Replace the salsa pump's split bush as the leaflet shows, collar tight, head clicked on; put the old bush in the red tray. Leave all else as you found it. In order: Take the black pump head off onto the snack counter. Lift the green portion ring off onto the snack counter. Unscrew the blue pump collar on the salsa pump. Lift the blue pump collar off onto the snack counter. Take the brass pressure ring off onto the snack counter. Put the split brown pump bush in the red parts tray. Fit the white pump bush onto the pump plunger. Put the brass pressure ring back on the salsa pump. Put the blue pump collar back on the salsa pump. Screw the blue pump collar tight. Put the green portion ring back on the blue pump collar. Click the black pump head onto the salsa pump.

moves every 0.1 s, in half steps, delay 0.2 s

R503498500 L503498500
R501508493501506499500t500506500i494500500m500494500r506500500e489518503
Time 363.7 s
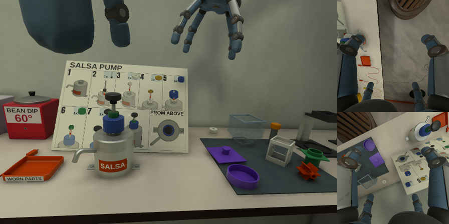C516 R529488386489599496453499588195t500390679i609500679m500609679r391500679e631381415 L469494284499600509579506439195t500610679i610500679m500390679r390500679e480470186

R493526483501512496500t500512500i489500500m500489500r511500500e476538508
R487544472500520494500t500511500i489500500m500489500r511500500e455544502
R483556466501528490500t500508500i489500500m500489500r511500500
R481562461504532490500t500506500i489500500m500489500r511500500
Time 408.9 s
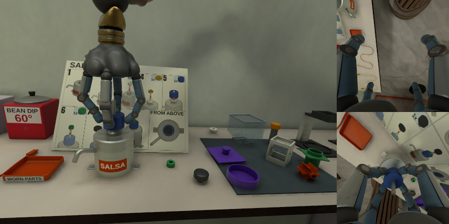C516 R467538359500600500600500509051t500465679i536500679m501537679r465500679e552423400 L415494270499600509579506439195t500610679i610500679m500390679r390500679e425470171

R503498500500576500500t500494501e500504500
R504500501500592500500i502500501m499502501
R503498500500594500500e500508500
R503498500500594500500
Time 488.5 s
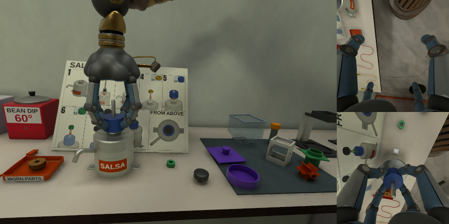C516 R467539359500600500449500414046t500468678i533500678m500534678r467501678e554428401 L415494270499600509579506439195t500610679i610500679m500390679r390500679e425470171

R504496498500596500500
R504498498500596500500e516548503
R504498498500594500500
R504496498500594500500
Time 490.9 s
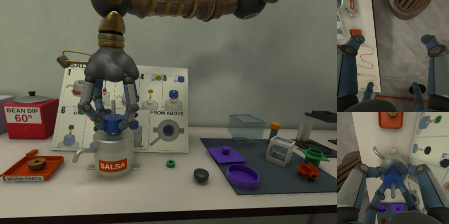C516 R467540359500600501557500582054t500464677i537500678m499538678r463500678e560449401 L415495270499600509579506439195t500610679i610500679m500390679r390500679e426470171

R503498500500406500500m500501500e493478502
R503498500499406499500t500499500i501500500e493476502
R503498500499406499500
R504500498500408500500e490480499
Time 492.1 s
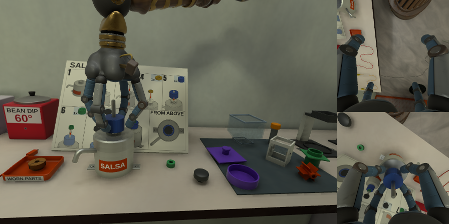C516 R467540359500600500400500507063t500459678i541500679m500541679r459500679e557436402 L415495270499600509579506439195t500610679i610500679m500390679r390500679e425470171

R501496501500406500500
R501498501500406500500e490488496
R503500500500406500500
R503498500500406500500e490488496
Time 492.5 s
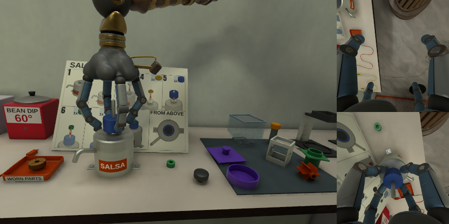C516 R467540359500600500420500440063t500459678i541500679m500541679r459500679e556434402 L415494270499600509579506439195t500610679i610500679m500390679r390500679e425470172

R503498500500408500500
R500496500500408500500e488490495
R501498499500406500500
R501498499501406501500e494492497
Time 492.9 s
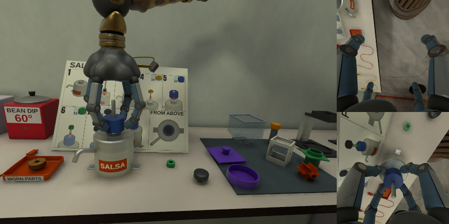C516 R467540359500600500479500402063t500459678i541500679m500541679r459500679e555431401 L415495270499600509579506439195t500610679i610500679m500390679r390500679e425471171

R504500498500406500500
R501498499500406500500e494492497
R501498499500406500500
R501498499500406500500e494490497
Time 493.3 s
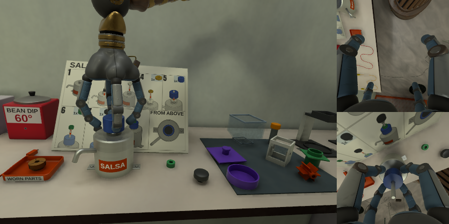C516 R467540359500600500549500413063t500459678i541500679m500541679r459500679e554429401 L415494270499600509579506439195t500610679i610500679m500390679r390500679e426470171

R501498499500408500500
R501498499500408500500t500501500i498500500m500498500r502500500e493496496
R504500498500406500500t500504500i496500500m500495500r505500500
R504498498499408501500i496500500e494492497
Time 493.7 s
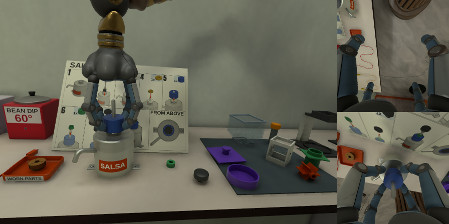C516 R467540359500600500594500466063t500459678i541500679m500541679r459500679e553427400 L415494270499600509579506439195t500610679i610500679m500390679r390500679e425470171

R504498498499436501500t500504500i496500500m500495500r505500500
R503498500501472501500t500504500i496500500m500495500r505500500
Rt500504500i496500500m500495500r505500500
Rt500504501i499500500m501500500r500499500
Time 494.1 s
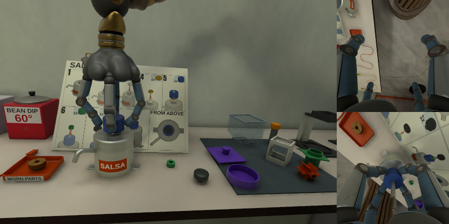C516 R467540359500600500598500521053t500463678i537500679m500537679r464500679e552426400 L415494270499600509579506439195t500610679i610500679m500390679r390500679e425471172

R500498500500502500500t500506498i489500496m501488495r512500495
R501498501500520500500t500518491i472500486m501471485r529500485
R503498500500546500500t500528483i459500474m501456472r543500473
R503498500500562500500t500528483i458500473m500455471r544499472e499506499
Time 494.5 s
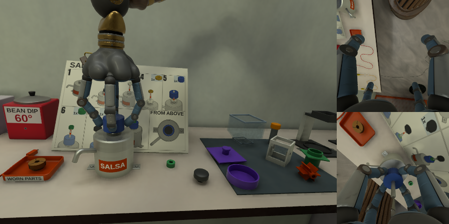C516 R467540359500600500598500520049t500467679i535500679m500536679r466501679e552425400 L415494270499600509579506439195t500610679i610500679m500390679r390500679e425471172

R501496501500566500500r543499472
R503496500500566500500m499456472
R503496500501566501500i458501474e500502500
R503496500501564501500
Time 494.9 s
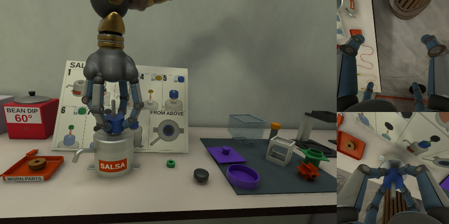C516 R467540359501600500597499474046t500468678i534500678m500534678r467501678e552427400 L415494270499600509579506439195t500610679i610500679m500390679r390500679e426470171

R503496500500564500500
R503496500500564500500e499508499
R503496500501564501500
R504496501501564501500e500502500
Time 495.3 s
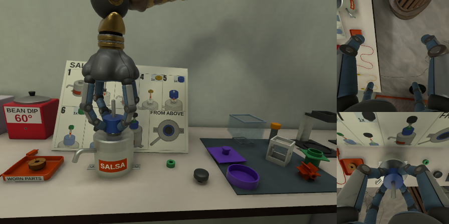C516 R467540359500600500573499431046t500468678i534500678m500534678r467501678e553428401 L415494270499600509579506439195t500610679i610500679m500390679r390500679e425470171

R504496501500566500500
R504496501500566500500i458503473m497456472r542497473e500502500
R504496501500566500500i458507473m492456472r540494474
R509496502500554500500i456512473m486457472r538489475
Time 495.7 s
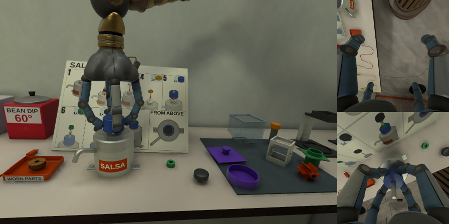C516 R466540359500600500532500405046t500468677i535495678m507534678r470506678e554429401 L415495270499600509579506439195t500610679i610500679m500390679r390500679e426470171

R506498500500488500500i455517472m479457472r535484476e499502499
Rt501526484i454520472m475458473r534480476
Rt501526484i454519471m477457472
hold
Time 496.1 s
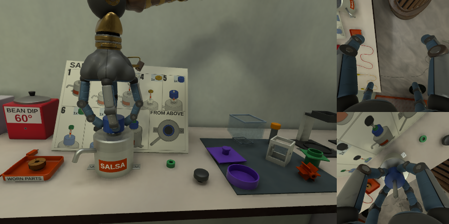C516 R466540359501600500524500403045t500468677i537493678m511533678r472508677e553430400 L415494270499600509579506439195t500610679i610500679m500390679r390500679e425470171

Rt501527484i455519471m479457472r537483474
R507498501499504501500t501520490i463510480m489465480r530492482
R509496502500494503500t500506498i489504497m496490497r509496497
R510496504501486501500t500499500i501500500m501500500r500501500
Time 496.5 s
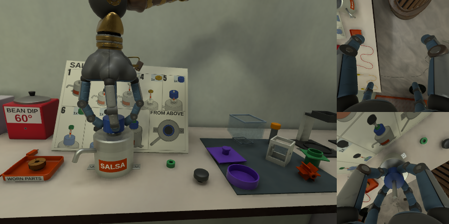C516 R466540359501600500526500403045t500468677i536494678m509533678r471507677e553430400 L415495270499600509579506439195t500610679i610500679m500390679r390500679e426470172

R510496504500490500500t500499500m501501500r500500499
R509494502500500500500t500498499i502499500m502501499r500501499
R509476502500508500500i502499500m502501499r500500499e503484503
R507454501500514500500t500495500i505501500m500504499r496499499e504468504
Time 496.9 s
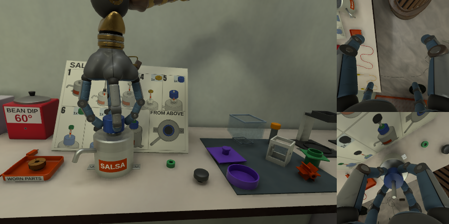C516 R467540359500600500534500406051t500466678i537494678m508537679r467506679e554430401 L415495270499600509579506439195t500610679i610500679m500390679r390500679e426470171

R504430498500522500500t500495501i503504500m496505500r494495499e504460504
R503418497500526500500i502505500m493504500r494494498e506454503
R504426498500524500500t500498501m494502500r496495500
R513442501500520500500t500501501i497503500m495497500r503497501
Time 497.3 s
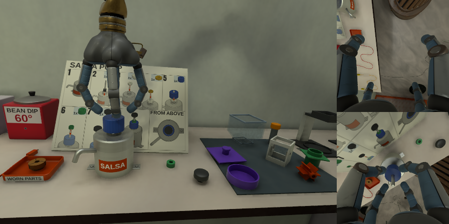C516 R467531359500600500523500403058t500461678i541495678m508540678r462505678e556423402 L415494270499600508579506439195t500610679i610500679m500390679r390500679e425470172

R534468504499518499500t500507500i492502500m497491500r509499501
R559492510499522499500t500510500i489501500m498489500r511500500e545492519
R584516514500528500500t500505499i494500498m500494498r506500498e564496525
R600532515500532500500t500514494i479500491m500480491r520500491e575504527
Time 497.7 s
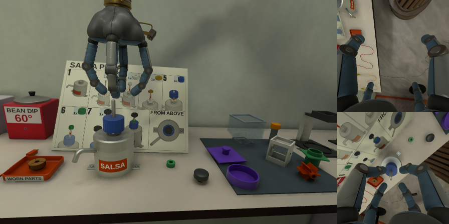C516 R470518360500600500507500400056t500462679i538500679m500538679r462500679e560416404 L415495270499600509579506439195t500610679i610500679m500390679r390500679e425471172

R601546513500534500500t500502501i498500501m500498501r502500501e575518524
R593556514500536500500t500508497i489500496m500489496r511500496e570530520
R581570511499536499500t500495503i507500504m500508504r493500504e559540515
R569582511499534499500m500505503e547550510 Le497500503
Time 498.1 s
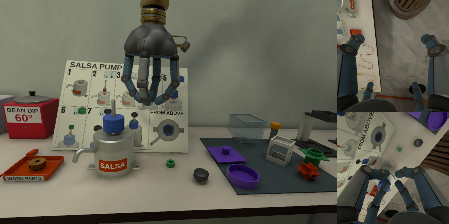C516 R493527363499600500480500402031t500473677i524500676m500525676r475500676e576417409 L415494270499600509579506439195t500610679i610500679m500390679r390500679e426470171

R553594507500534500500m500507504e531566504
R539598505500534500500e521570500
R524590503500532500500r499500501e510570495
R513578501500526500500e505562494
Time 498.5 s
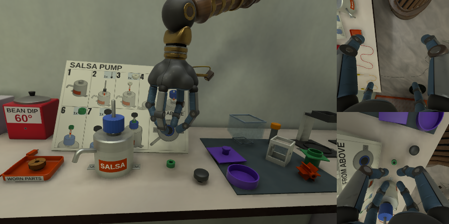C516 R505543365499600500457499410038t500470678i528500678m500529678r471500678e587428412 L415494270499600509579506439195t500610679i610500679m500390679r390500679e425471172

R507556498500518500500e498546493
R503534500501512501500
R501516499501506501500
R501506499
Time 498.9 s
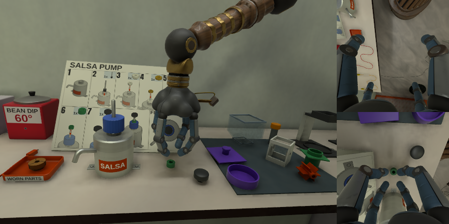C516 R508561365500600499439499421039t500470679i529500678m500529679r470500679e589441410 L415494270499600509579506439195t500610679i610500679m500390679r390500679e426471171

R503500500
hold
hold
R501500499
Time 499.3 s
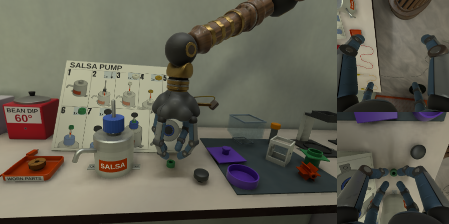C516 R508563365499600500438499422039t500470679i529500678m500529679r470500679e589443410 L415495270499600509579506439195t500610679i610500679m500390679r390500679e426471171

R501512499
R501522496
R501526496
R501526499t500502500i499500501m500497500r503500500
R503522500t500505500i496500501m500495500r505500500
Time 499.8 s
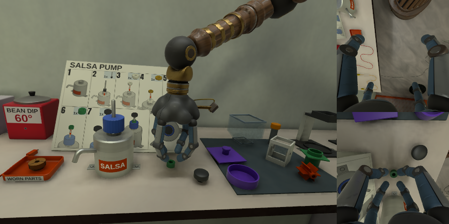C516 R508565365499600500438499422039t500470679i529500678m500529679r470500679e589445410 L415494270499600509579506439195t500610679i610500679m500390679r390500679e426471172

R503516500m500495500r505500500
R503508500500498500500t500505500i494500500m500495500r506500500
R503502500500496500500t500505500i494500500m500495500r506500500
Rt500505500i494500500m500495500r506500500
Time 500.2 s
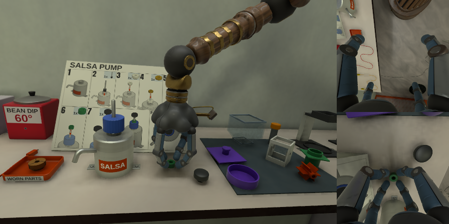C516 R508570365499600500438499422032t500474679i527500679m500526679r474500679e588449409 L415494270499600509579506439195t500610679i610500679m500390679r390500679e426471172

Rt500505500i494500499m500494499r506500499
Rt500502500i498500499m500499499r501500499
Rt500504498i492500496m500493496r508500496
Rt500508495i485500492m500486492r514500492
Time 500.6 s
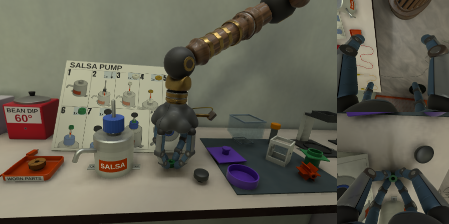C516 R508571365499600500439499420023t500479679i522500680m500522679r479500680e588449409 L415494270499600509579506439195t500610679i610500679m500390679r390500679e426471171

Rt500512493i480500489m500481490r519500489
R501496499r518500490
R501482499i481501490m500483491
R501464499e497474506
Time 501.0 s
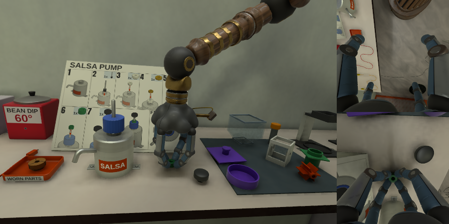C516 R508571365499600500439499420020t500480678i521499679m500520678r481500678e588449409 L415494270499600509579506439195t500610679i610500679m500390679r390500679e426471172

R500444500e496460507
R494428497e496454507
R476416494e485452505
R460414491e467454500
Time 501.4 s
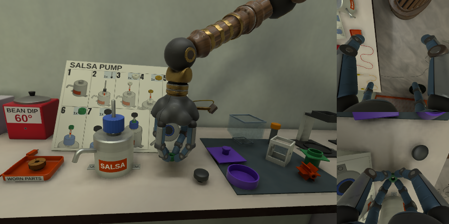C516 R508566365499600500439499420020t500480678i520499679m500520678r481500678e588444410 L415495270499600509579506439195t500610679i610500679m500390679r390500679e426471172

R446418489e453456495
R437422489
R430426488
R428430487
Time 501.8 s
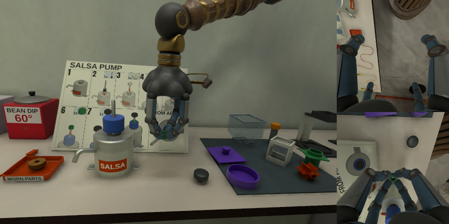C516 R501548364499600500439499420020t500480678i520499679m500520678r481500678e583433410 L415494270499600509579506439195t500610679i610500679m500390679r390500679e426471172

R430430488e440470483
R433430488e441466482
R438438488e445472480
R446450489
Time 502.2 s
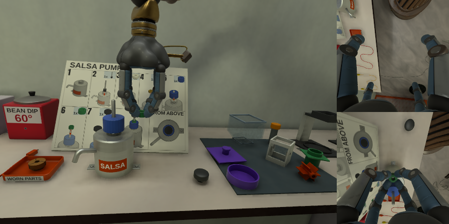C516 R483530361500600500439500420020t500480678i520499679m500520678r481500678e571426408 L415495270499600508579506439195t500610679i610500679m500390679r390500679e426471172

R456464492500500500500
R466478493i481502489m499483491r517499491
R480496495
R491510498501500501500
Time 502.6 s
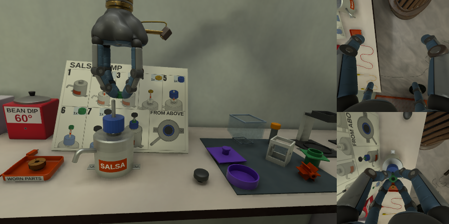C516 R470519359500600500439500420020t500480678i520499679m500520678r481500678e561421404 L415495270499600509579506439195t500610679i610500679m500390679r390500679e426471172

R500510500
R503504500
hold
hold
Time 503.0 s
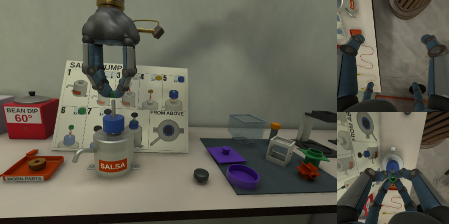C516 R467519359500600500439500420020t500480678i520500679m500520678r480500679e558422403 L415495270499600509579506439195t500610679i610500679m500390679r390500679e426471172

hold
R504506498
R504512498
R504518498
R503520500e494506497
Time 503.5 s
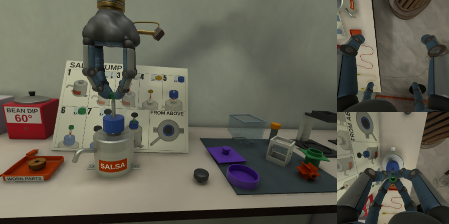C516 R467521359500600500439500420020t500480678i520500679m500520678r480500679e558422403 L415494270499600509579506439195t500610679i610500679m500390679r390500679e426471172

R501528499
R501534499
R504530498
R503522500
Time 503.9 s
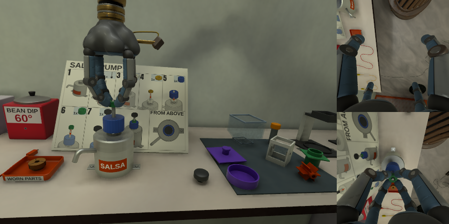C516 R467525359500600500439500420020t500480678i520500679m499520678r480500679e557425403 L415494270499600509579506439195t500610679i610500679m500390679r390500679e425471172

R503516500
R503514500t500508495i486501493m500488494r513500493
R503508500t500503499i495500498m500496498r505500498
R503504497t500499500i501500500m500501500r499500500
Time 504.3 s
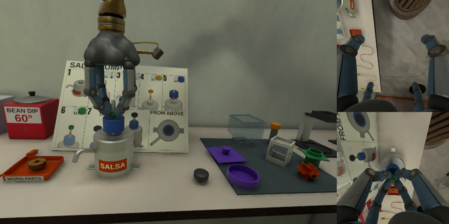C516 R467532359500600500439500420020t500480678i520500679m499520678r480500679e557429402 L415494270499600509579506439195t500610679i610500679m500390679r390500679e425471172

Rt500499500i501500500m500501500r499500500
Rt500498500i502500500m500501500r498500500
R503500500t500498499i502500499m500502499r498500499
Rt500494499i506500499m500506499r494500499
Rt500494500m500506500r494500500
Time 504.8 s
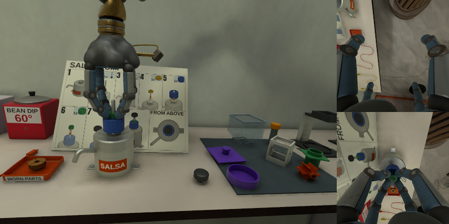C516 R467533358500600500439500420024t500478679i522500679m500522679r478500679e556430402 L415494270499600509579506439195t500610679i610500679m500390679r390500679e425471172

Rt500496501
R503488500
R503472500
R503456500e497470500
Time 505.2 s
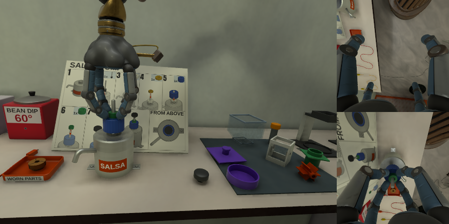C516 R467533359500600500439500420034t500473678i527500678m500527678r473500678e556430402 L415494270499600509579506439195t500610679i610500679m500390679r390500679e425471172

R504442498
R507442498t500494500i506500500m500506500r494500500
R514458496t500491500i509500500m500509500r491500500
R528482496
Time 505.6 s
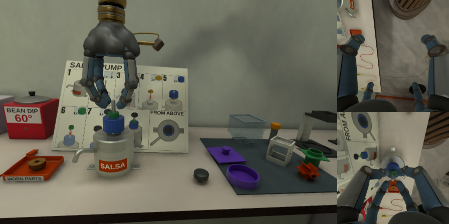C516 R467524359500600500439500421036t500472679i528500678m500528678r472500679e557424403 L415495270499600509579506439195t500610679i610500679m500390679r390500679e425471172

R551506494
R570526491e538508515
R583544489e545512519
R590552487e553520518
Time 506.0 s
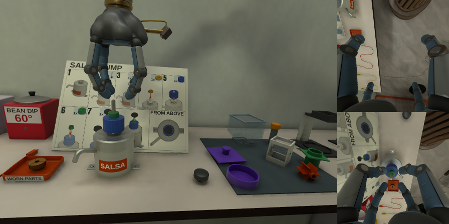C516 R473520358500600500439500420053t500463679i536500678m500536678r464500679e562422405 L415495270499600509579506439195t500610679i610500679m500390679r390500679e425471172

R593554487e555526517
R593556487e556528515
R593554487e552526511
R591554485
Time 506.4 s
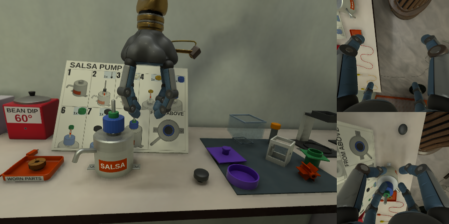C516 R492531355499600500439500420054t500463679i537500678m500537678r463500679e574425409 L415494270499600509579506439195t500610679i610500679m500390679r390500679e426471172

R593556487
R591556488
R586556488
R570556491e537528501
